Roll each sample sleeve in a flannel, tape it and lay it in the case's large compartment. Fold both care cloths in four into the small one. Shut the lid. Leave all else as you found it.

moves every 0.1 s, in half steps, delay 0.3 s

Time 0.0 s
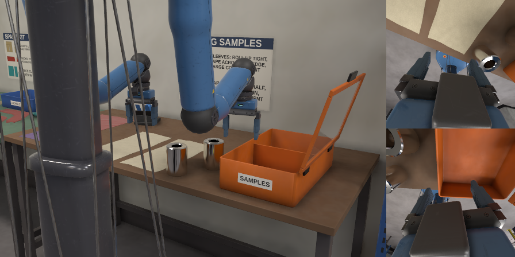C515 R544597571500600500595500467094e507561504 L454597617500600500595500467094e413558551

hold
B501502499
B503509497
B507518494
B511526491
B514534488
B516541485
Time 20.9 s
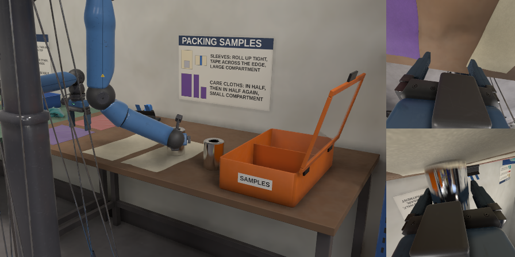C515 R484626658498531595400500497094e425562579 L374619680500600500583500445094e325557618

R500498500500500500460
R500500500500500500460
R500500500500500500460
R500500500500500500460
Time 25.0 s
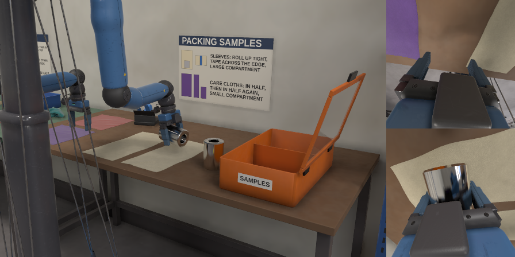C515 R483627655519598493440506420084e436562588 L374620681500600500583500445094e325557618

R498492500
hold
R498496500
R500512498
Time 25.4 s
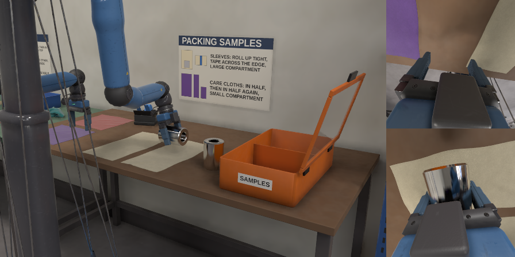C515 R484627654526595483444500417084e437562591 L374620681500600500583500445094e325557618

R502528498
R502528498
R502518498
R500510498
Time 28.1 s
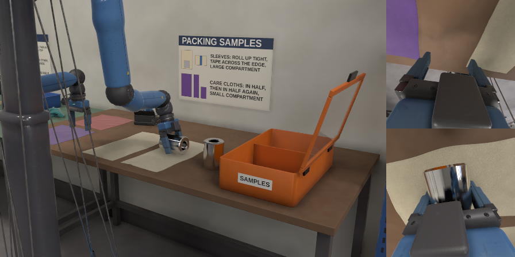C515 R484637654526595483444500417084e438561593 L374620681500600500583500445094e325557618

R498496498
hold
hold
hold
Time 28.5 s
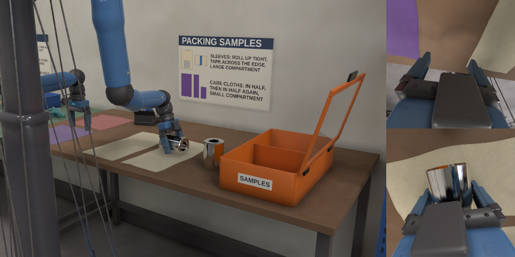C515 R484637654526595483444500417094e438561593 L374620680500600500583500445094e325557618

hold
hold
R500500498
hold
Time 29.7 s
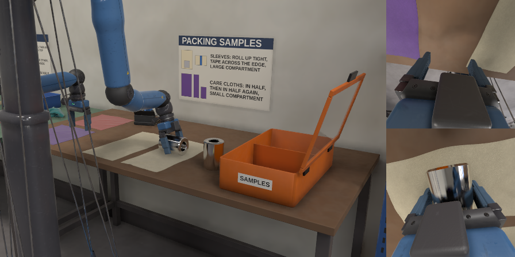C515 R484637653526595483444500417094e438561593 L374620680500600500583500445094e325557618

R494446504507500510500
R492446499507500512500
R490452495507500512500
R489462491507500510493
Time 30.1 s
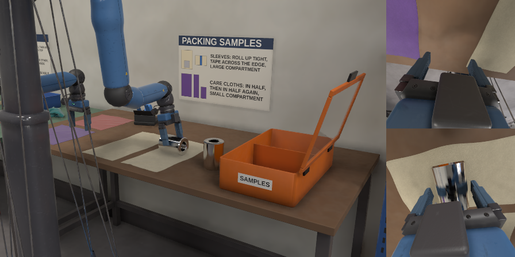C515 R482626655518598488445500417094e437562590 L374620680500600500583500445094e325557618

R476476472507500510500
R459488449505500510486
R448496429505500512500
R441500418507500510481
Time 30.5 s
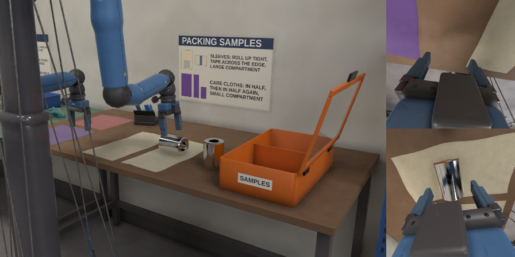C515 R480616654509599494445500417094e436562587 L374620681500600500583500445094e325557618

R443512418506500506500
R447528420502500502489
R449546425
R452558431498500500489
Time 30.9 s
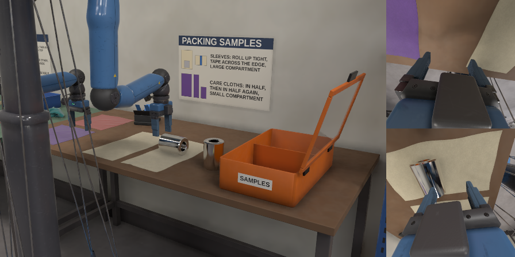C515 R469614640501600500445500417070e427561572 L374620681500600500583500445094e325557618

R463560444
R474554460
R485542477
R495532490
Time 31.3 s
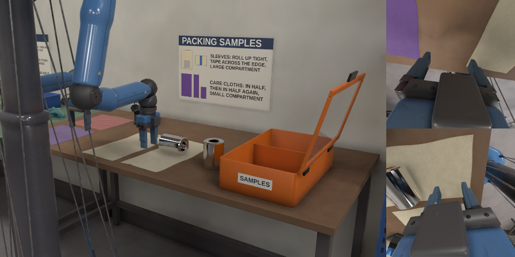C515 R458624623500600500445500417048e417557555 L374619680500600500583500445094e325557618

R498526498
R498520500
R500512500
hold
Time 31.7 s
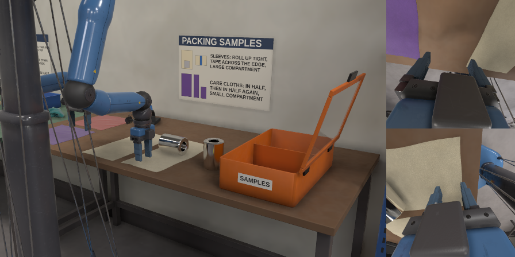C515 R454634617500600500445500417048e414555551 L374619680500600500583500445094e325557618

hold
hold
R500506500
R502512502
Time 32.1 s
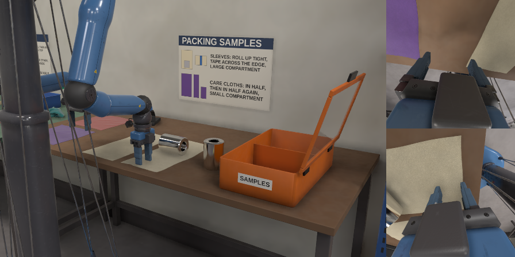C515 R454637617500600500445500417048e415555551 L374620680500600500583500445094e325557618

R502510504
R500508502
R500506500
hold
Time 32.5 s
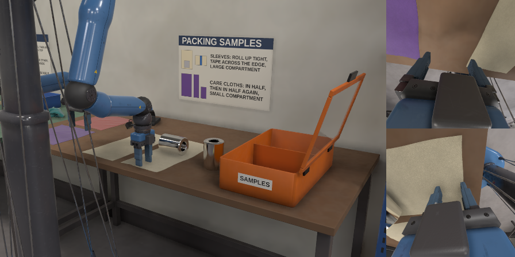C515 R454638617500600500445500417048e415555552 L374620680500600500583500445094e325557618

R500500500500500500497
hold
hold
hold
hold
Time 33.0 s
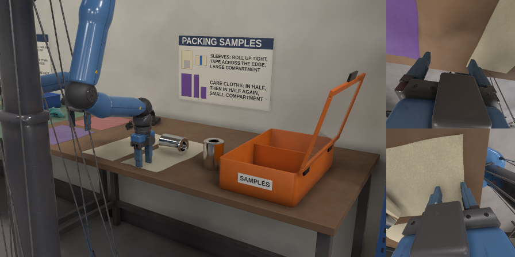C515 R454639617500600500445500417048e415555552 L374620680500600500583500445094e325557618

hold
R500502500500500500490
R500502500500500500490
hold
hold
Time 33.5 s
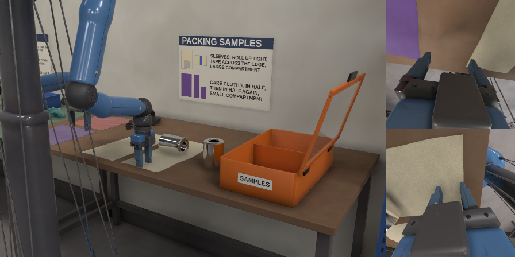C515 R454639617500600500445500417045e416555552 L374620680500600500583500445094e325557618

R502500500500500500493
R502500502
R504502506500500500493
R505502508
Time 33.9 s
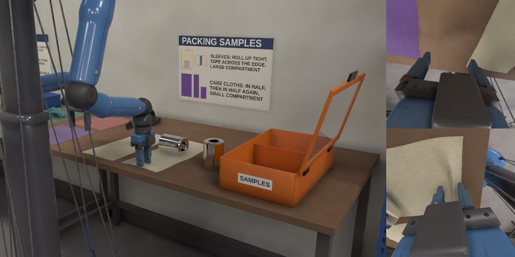C515 R454639617500600500445500417029e416555552 L374620680500600500583500445094e325557618

R506500506500500500492
R504500506
R504502506502500500495
R504502506
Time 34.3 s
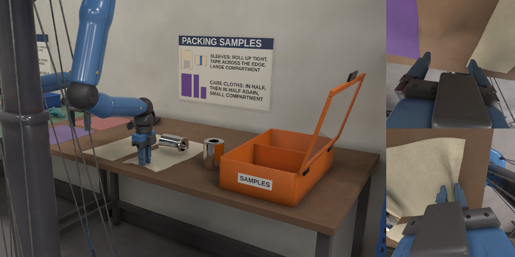C515 R455639618500600499445500417015e416556553 L374619680500600500583500445094e325557618

R504500506500500500495
R506500506
R506502506
R506502506
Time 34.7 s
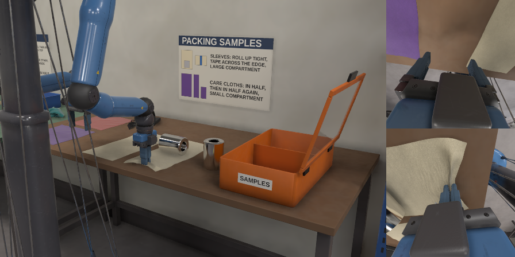C515 R456639620500600500445500417003e416556554 L374619680500600500583500445094e325557618

R504500506
hold
hold
hold
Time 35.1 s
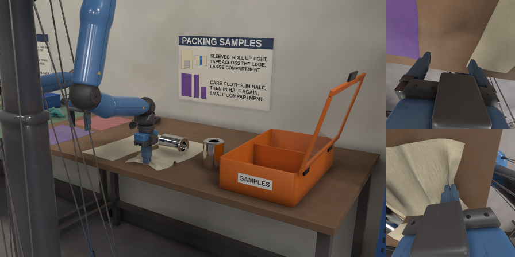C515 R457639621500600500445500417003e417557556 L374619680500600500583500445094e325557618

R500482500
R502464502
R504456506
R505454508
R509452513
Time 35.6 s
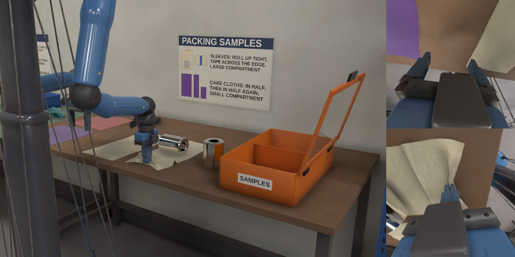C515 R457638621500600500445500417003e417557556 L374620680500600500583500445094e325557618

R511448517
R517446521
R520446527
R522448531
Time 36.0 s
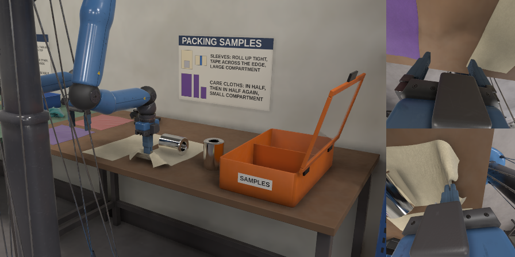C515 R458627623500600500445500417003e417557556 L374619680500600500583500445094e325557618

R524452534
R528458536
R530462540
R531464544
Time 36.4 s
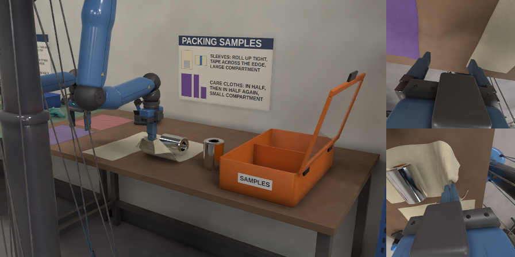C515 R463615629500600500445500417003e420559561 L374619680500600500583500445094e325557618

R535468548
R535476548
R535484548
R533494546498500502500
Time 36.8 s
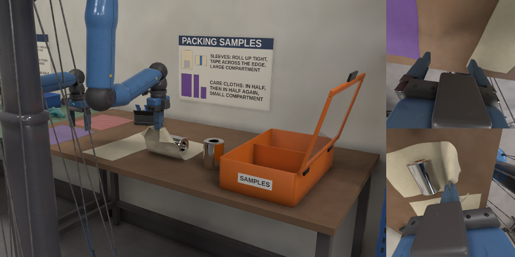C515 R469606638500600500445500417003e427561572 L374619680500600500583500445094e325557618

R531502544494500504500
R529510542492500503500
R528516540492500505500
R526518536494500506500
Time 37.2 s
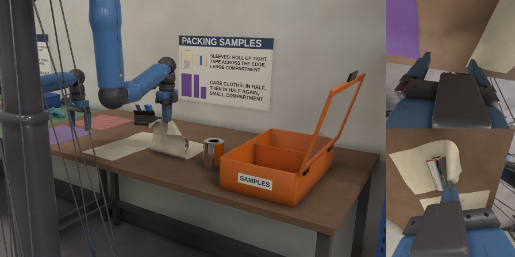C515 R477603649499600499445499417003e435562584 L374619680500600500583500445094e325557618

R524518534494500504500
R520522527492500505500
R517524523490500507500
R515526519490500507500
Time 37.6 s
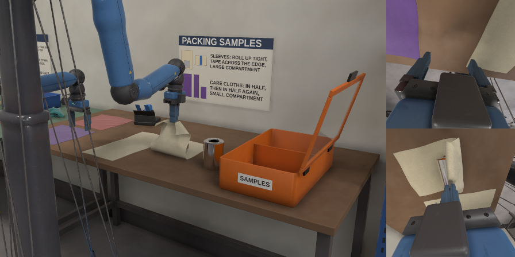C515 R483606658495600493445491417003e443560596 L374620681500600500583500445094e325557618

R513530517490500505500
R511534515490500507500
R507532510492500507500
R506520506496500504500
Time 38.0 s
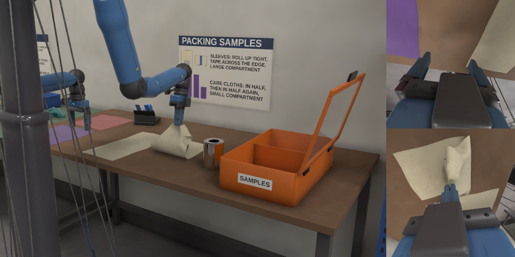C515 R487612663490598485446482418003e449557606 L374619680500600500583500445094e325557618

R502506502498500500500
hold
hold
hold
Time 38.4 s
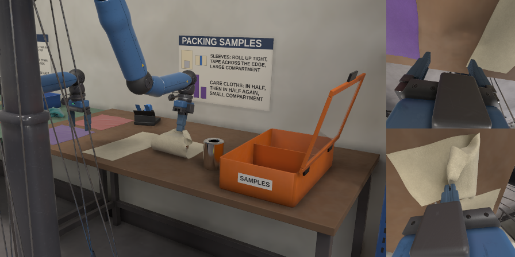C515 R489618666485597479447474419003e453554612 L374620681500600500583500445094e325557618

R502508502500500500512
R504514506500500500523
R505512508
R507504510500500500534
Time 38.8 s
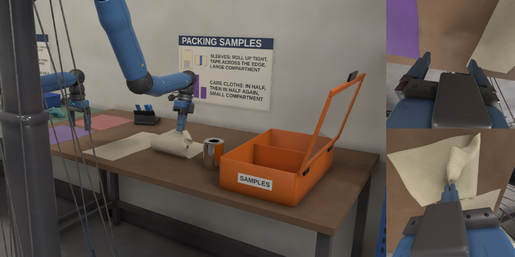C515 R489618666486597478447474420003e453554612 L374619680500600500583500445094e325557618

R507500510
R505500508500500500519
R505496508
R505490510500500500505
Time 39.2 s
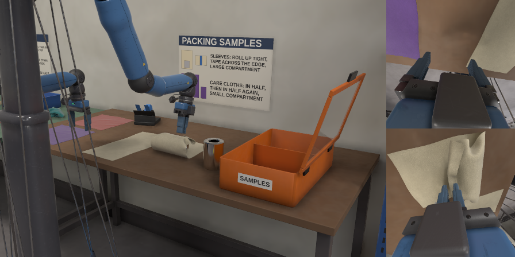C515 R490621667486597478447474420022e455553614 L374620680500600500583500445094e325557618

R505484508
R504478504
R502474500
R498472498
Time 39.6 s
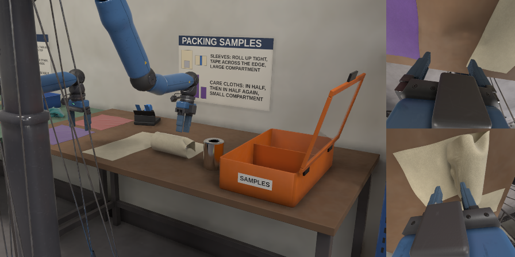C515 R492620669486597478447474420046e456552616 L374620680500600500583500445094e325557618

R494468494
R493466492
R496478494
R498492498
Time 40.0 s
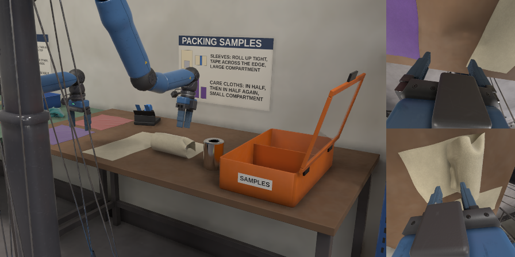C515 R492614670486597478446474420046e456552616 L374620681500600500583500445094e325557618

hold
hold
hold
hold
